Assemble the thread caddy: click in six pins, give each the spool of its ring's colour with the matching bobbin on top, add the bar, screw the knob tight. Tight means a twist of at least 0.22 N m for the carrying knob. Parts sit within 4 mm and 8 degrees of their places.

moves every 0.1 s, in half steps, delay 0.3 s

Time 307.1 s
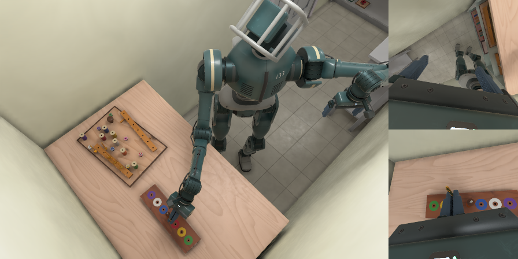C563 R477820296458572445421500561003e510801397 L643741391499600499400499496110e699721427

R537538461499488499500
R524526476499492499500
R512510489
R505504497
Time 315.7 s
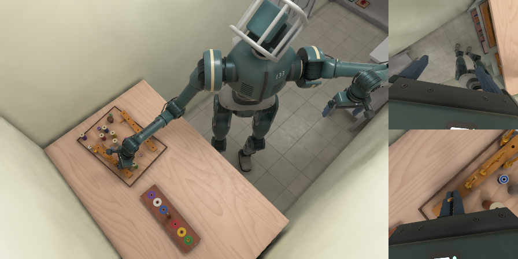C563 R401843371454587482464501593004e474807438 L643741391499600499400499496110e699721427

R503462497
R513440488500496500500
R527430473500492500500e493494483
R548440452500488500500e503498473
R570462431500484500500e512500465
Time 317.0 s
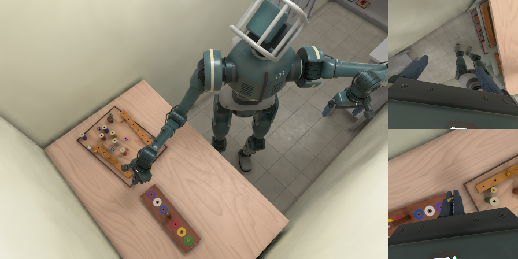C563 R432820341460587470440500580004e478804421 L643741391499600499400499496110e699721427

R581474422500480500500e527480443
R581476422500480500500e529478443
R581476422499480499500e529474443
R581480422499480499500e532472446
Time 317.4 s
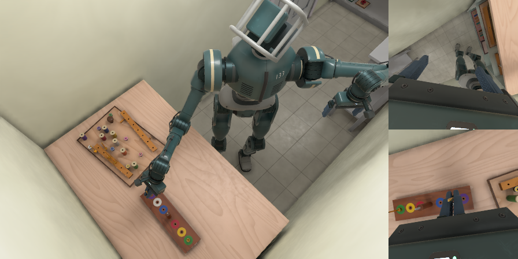C563 R449815324465587465429500571004e483801409 L643741391499600499400499496110e699721427

R579500423500480500500e536476451
R574526426500480500500e537482461
R566554435499484499500
R558572442499486499500
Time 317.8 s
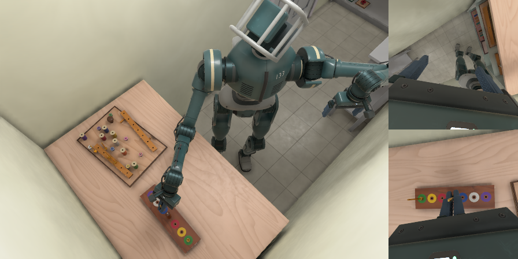C563 R466811307470587460420500560004e490796397 L643741391499600499400499496110e699721427

R551580449499488501500
R543576458499488501500
R528562474
R512548489
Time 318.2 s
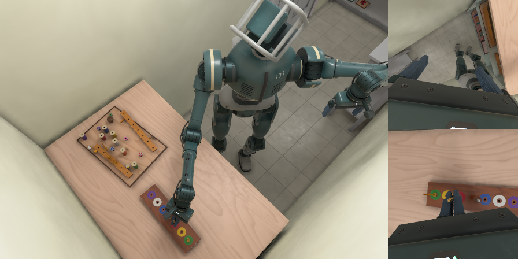C563 R479825294475587457414500551004e497793392 L643741391499600499400499496110e699721427

R503526497
hold
hold
hold
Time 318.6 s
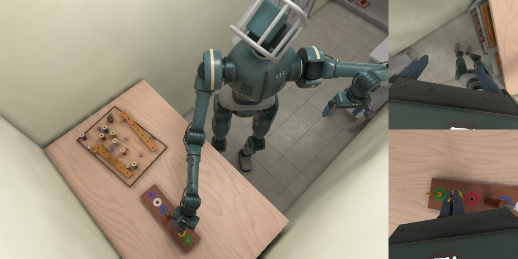C563 R483835291476586456412500548004e500792390 L643741391499600499400499496110e699721427

hold
hold
R499500501
hold
R499500501
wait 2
R500510500
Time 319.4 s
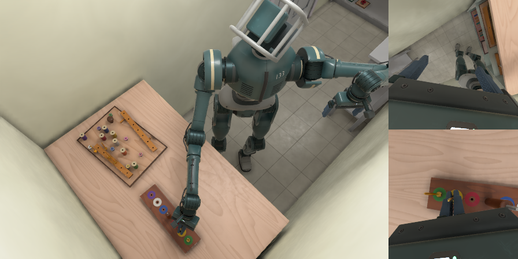C563 R483835291476586456412500548004e499792390 L643741391499600499400499496110e699721427

R499518499
R500518500
R500514500
R500514500
R500516500
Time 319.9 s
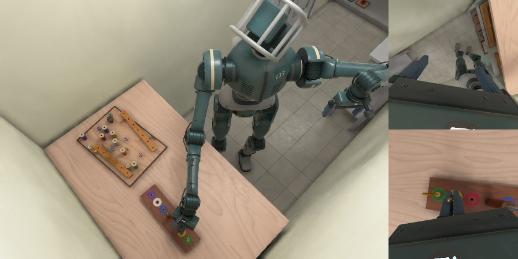C563 R483837291476586456412500548004e499792390 L643741391499600499400499496110e699721427

R500522503
R500530503
R499536504
R497542506
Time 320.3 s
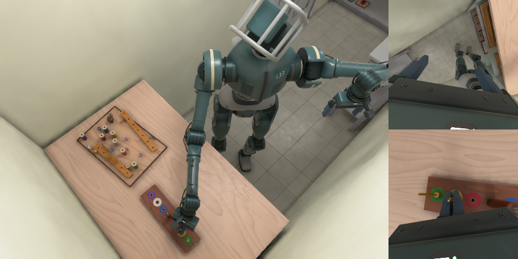C563 R483839291476586455412500548004e500792391 L643741391499600499400499496110e699721427

R497542506
hold
hold
R497526506
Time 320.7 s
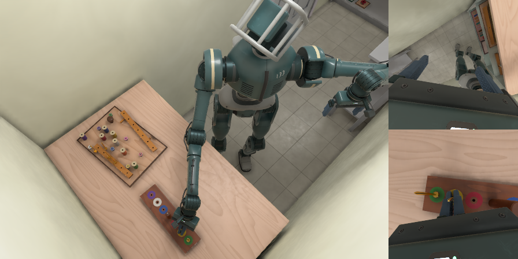C563 R483841291475585454412501548004e500793391 L643741392499600499400499496110e699721427

R499516504
R499508501
R499500501
R499498501
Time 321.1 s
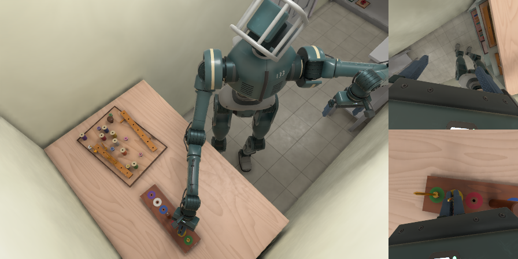C563 R483841291476586454412500548004e500793391 L643741391499600499400499496110e699721427

hold
hold
R499498501500500500513
hold
hold
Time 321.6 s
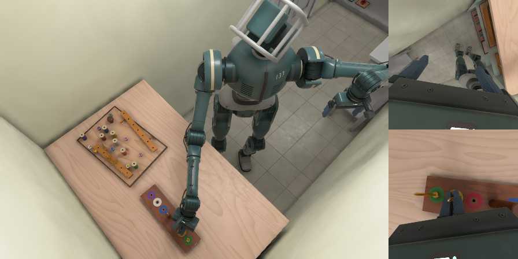C563 R483841291476586456412500548004e500792390 L643741391499600499400499496110e699721427

hold
R503492505
R508476515e505514512
R514456529e504524522
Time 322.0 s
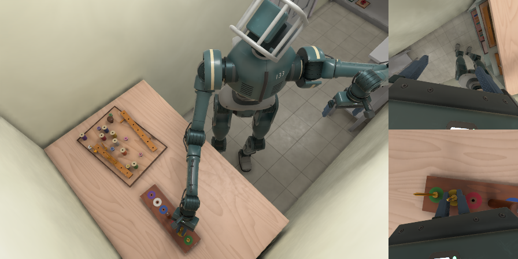C563 R483841291476586456412500548017e499793391 L643741391499600499400499496110e699721427

R518434543e499530528
R499424555501504501500
R467428564501508501500
R439446569501512499513
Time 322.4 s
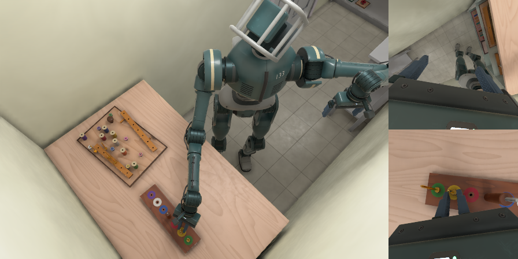C563 R486832297476586455412500548017e500797395 L643741391499600500400499496110e699721427

R419468573501512499500
R411486573500514500500e459518549
R409496575500514500500e463518550
R411500573500514500500
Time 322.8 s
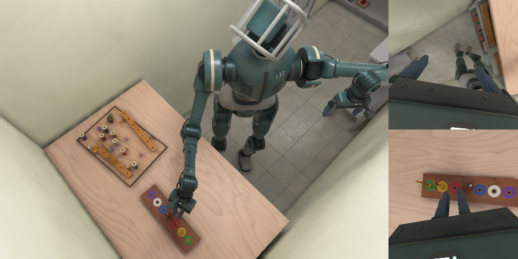C563 R475820311473587458416500554028e492802404 L643741391499600499400499496110e699721427

R411500573501514501500
R409500572501516501500e441500557
R409500574500516500500e441496560
R411500573500514500500e455496556
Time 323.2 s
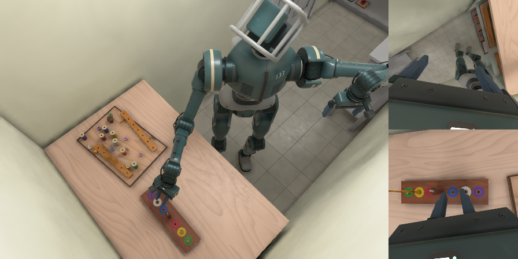C563 R456820326469587460422500562030e484805415 L643741391499600499400499496110e699721427

R413500573500514500500e463496553
R411500573500514500500e452486559
R411500573500514500500e454482558
R411500573500514500500e466486550
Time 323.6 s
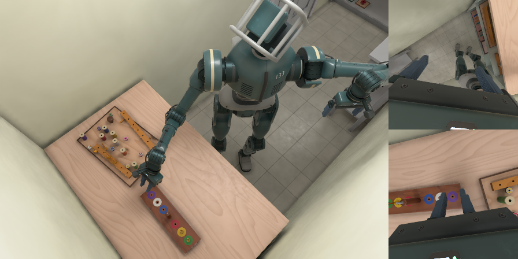C563 R436820342465587464429501570030e473804428 L643741391499600499400499496110e699721427

R412500574500514500500e478490542
R411500573501514501500e470482548
R411500573501514501500e463472550
R415500571500514500500
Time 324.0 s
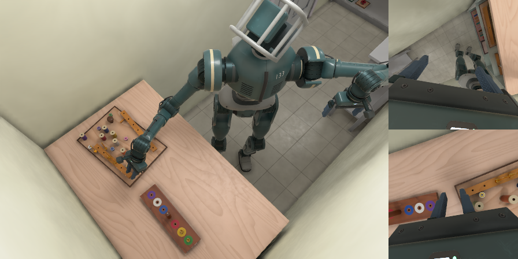C563 R417820358462587468437501577030e466802439 L643741391499600499400499496110e699721427

R422500567500514500500
R435500555500512500500e476476532
R451498540500508500500e476474527
R472498523e487484515
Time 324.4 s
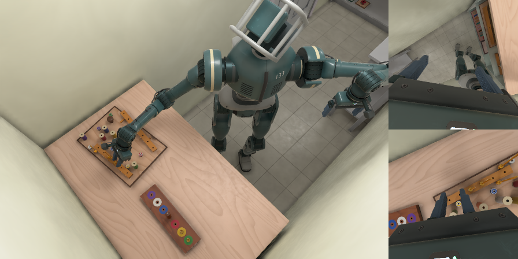C563 R399821373459587472445501583030e460797448 L643741391499600499400499496110e699721427

R489500509
R499500501501502501500
hold
R500500500500500500500
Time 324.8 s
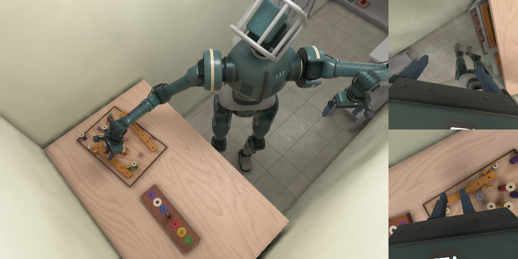C563 R392820379458587473448501585030e457793452 L643741391499600499400499496110e699721427

R500510500
R499526501
R499546501500500500489
R500564500
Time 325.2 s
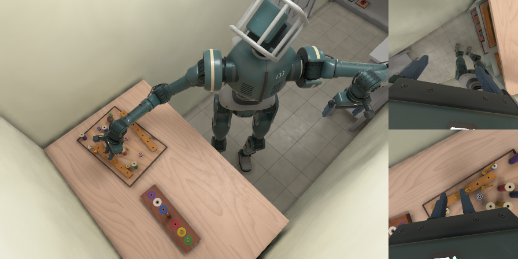C563 R392821379458587474448501586030e457793452 L643741391499600499400499496110e699721427

R501574499
R500572500
R500558500e506506503
R500540500e497498506
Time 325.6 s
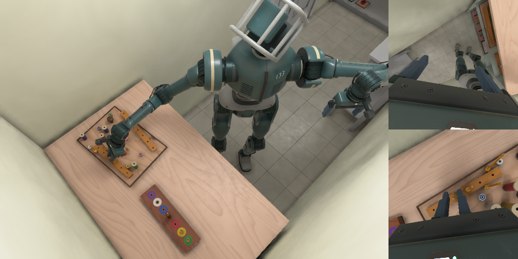C563 R392833379458587474448501586019e460796452 L643741391499600499400499496110e699721427

R500520500e495496506
hold
hold
hold
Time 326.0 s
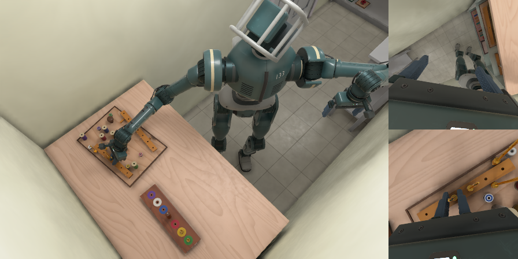C563 R392843379458587474448501586019e460797453 L643741391499600499400499496110e699721427

R500500500500500500481
hold
hold
hold
hold
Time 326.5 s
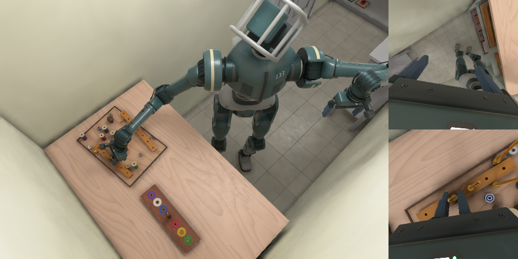C563 R392843379458587474448501586011e460797453 L643741391499600499400499496110e699721427

hold
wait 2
R500484500
R501464499
R512442489
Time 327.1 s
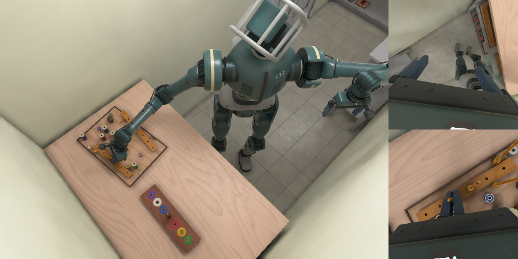C563 R392843379458587474448501586004e460797453 L643741391499600499400499496110e699721427

R527430476
R548440455
R566460435e502504462
R575474428
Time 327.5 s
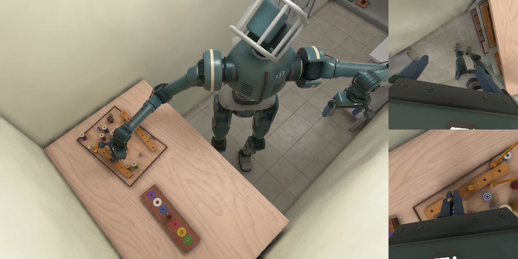C563 R395832376458587474448501586004e458794454 L643741391499600499400499496110e699721427

R578478425
R578478425
R577476426e511504437
R577476426e517506432
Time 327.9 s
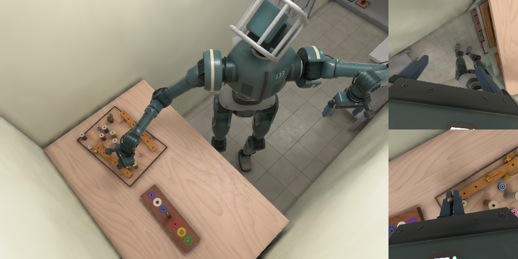C563 R410825362458587474448500586004e458795445 L643741391499600499400499496110e699721427

R578478428e520504429
R579478426e524500428
R577476426e528498426
R578476425e534494423
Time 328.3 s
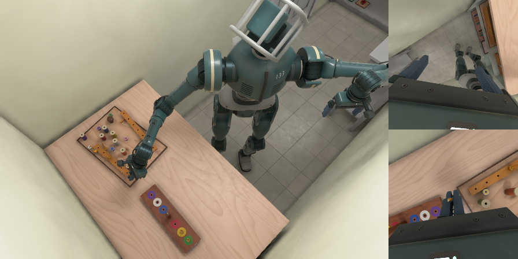C563 R427820346458587474448500585004e462796431 L643741391499600499400499496110e699721427

R577478426e537492423
R578478428e542488423
R578478428e547484424
R578476425e551478425
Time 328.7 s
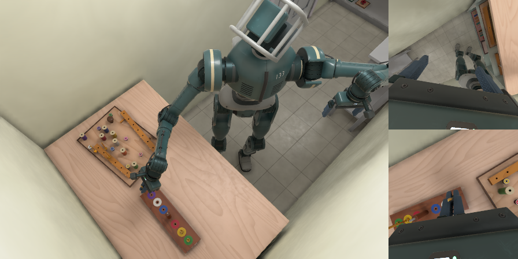C563 R443815330457587474448500585004e468795414 L643741391499600499400499496110e699721427

R577480426e554476428
R577492426
R574510429
R558546444
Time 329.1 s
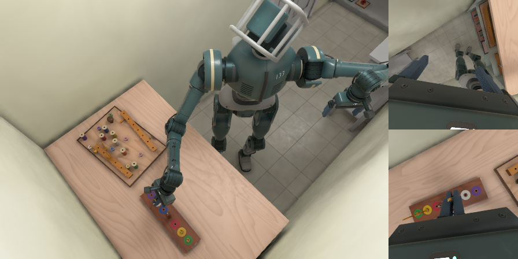C563 R460810314458587474448500585004e479791398 L643741391499600499400499496110e699721427

R540580461
R521598479
R512594489
R505574497
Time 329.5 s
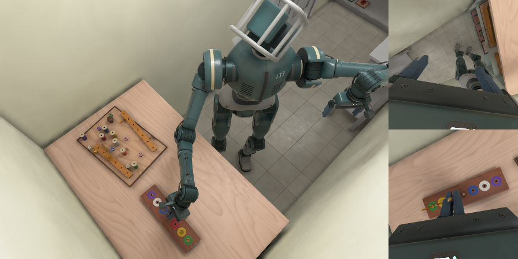C563 R472818302457587474448500585004e490788390 L643741391499600499400499496110e699721427

R501550499
R500526500
hold
hold
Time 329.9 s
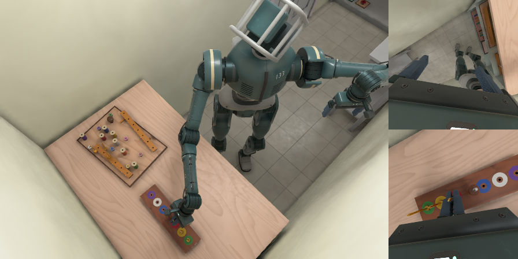C563 R474834301457586473448500585004e493790390 L643741391499600499400499496110e699721427

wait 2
R500508500
R499516499
R499518499
R500514500
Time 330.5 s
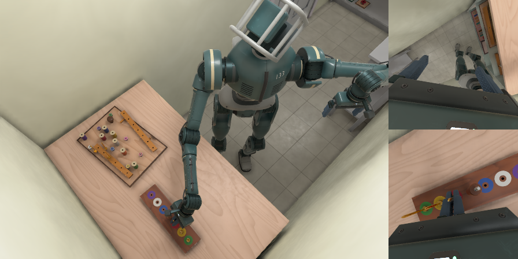C563 R474835301458586473448501585004e493790391 L643741391499600499400499496110e699721427

R500514500
R500516500
R500520503
R499530504
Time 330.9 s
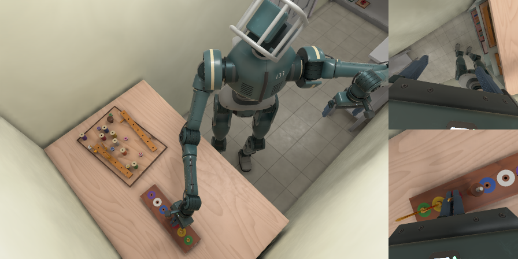C563 R474839300458587473448501585004e494790390 L643741391499600499400499496110e699721427

R497536506
R497540506
R497542506
hold
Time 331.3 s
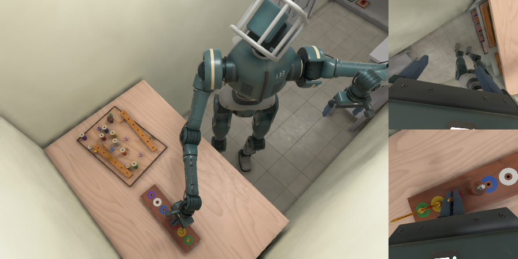C563 R474840300457586472448501585004e494791391 L643741391499600499400499496110e699721427

hold
R499524504
R497514503
R499506501
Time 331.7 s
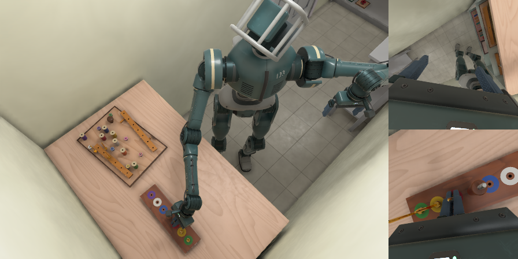C563 R474841300457586472448502585004e494791391 L643741392499600499400499496110e699721427

R499500501
R499498501
hold
hold
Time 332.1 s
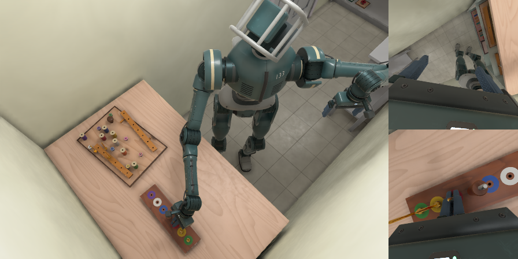C563 R474841300457586473448501585004e494791391 L643741391499600499400499496110e699721427

R500498500501500501513
hold
R500498500
hold
R503492503
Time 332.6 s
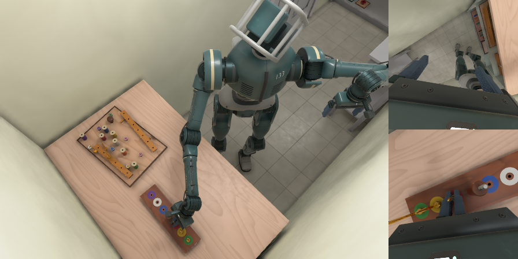C563 R474841300457586473448500585015e494790390 L643741391499600499400499496110e699721427

R512478508
R524458516
R534438525
R519428539
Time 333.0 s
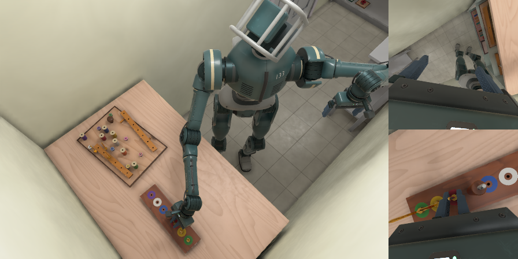C563 R475839301457586474448500585017e494791391 L643741391499600499400499496110e699721427

R484430550501502499500e471518530
R448444561501504499513e457518539
R427464566500506500500
R417480568500506500500
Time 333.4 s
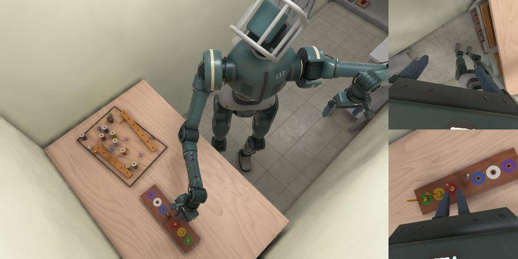C563 R478825309457586473448500585017e490795396 L643741391499600500400499496110e699721427

R415494569
R415500569500504500500
R415500569501506501500
R416500567501506501500
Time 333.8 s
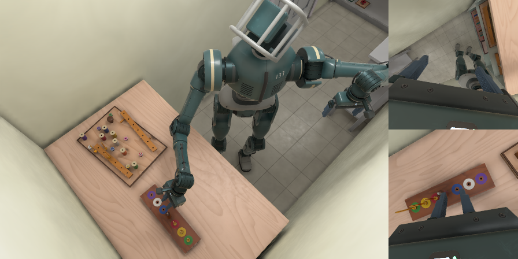C563 R461820323457587475451501587030e478798408 L643741391499600499400499496110e699721427

R416500567501506499500e461500562
R415500569e465498563
R413500570500504500500
R416500567501506501500
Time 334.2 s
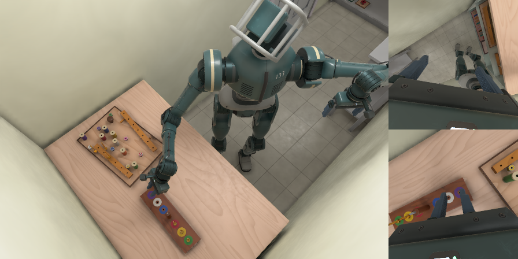C563 R443820337456587477454501589030e468798421 L643741391499600499400499496110e699721427

R416500567501506501500
R416500567500506500500
R416500570e482492556
R416500570500504500500e487492550
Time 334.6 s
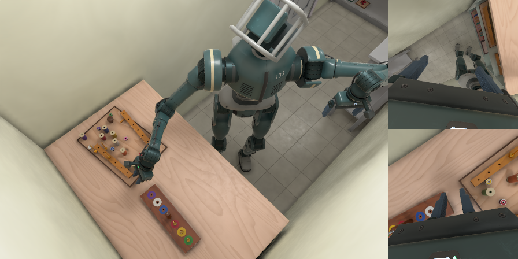C563 R425820352455587479457500590030e461796434 L643741391499600499400499496110e699721427

R415500569500506500500e487490545
R415500569501506501500e488488540
R416500570501506501500
R419500567
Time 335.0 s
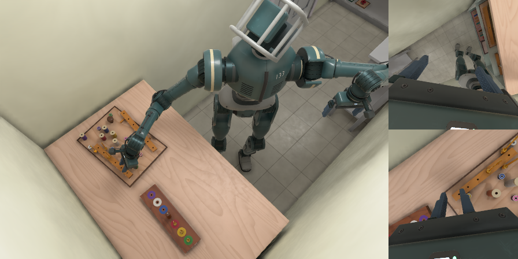C563 R407820367455587480461501592030e457794445 L643741391499600499400499496110e699721427

R423500562500504500500
R435500552500504500500
R455500535
R474500520
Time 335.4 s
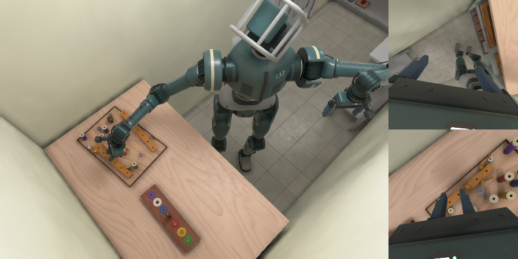C563 R390821381454587482464501593030e454791452 L643741391499600499400499496110e699721427

R489500509
hold
R500500500500502500500
hold
